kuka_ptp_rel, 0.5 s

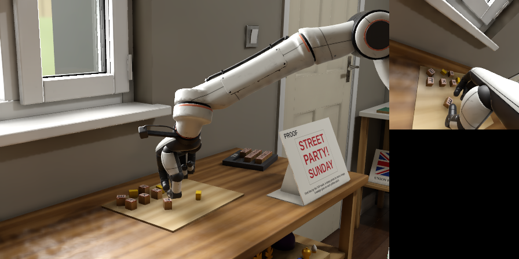R joints -24 33 86 -62 66 76, 720 159 793, 0 -2 -100, 68 -73 1, 12, tips 24 43 155, 25 90 156, 9 62 105, -14 57 94, -30 55 84. Torso joints 349. Base. Camera 178 1162 1218, 42 -88 -21, -90 -43 1

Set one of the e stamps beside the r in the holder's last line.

PTP_REL {A1 -0.31, A2 0.58, A3 -0.31, A4 -0.30, A5 0.39, A6 0.61}
GRIP(11.3)
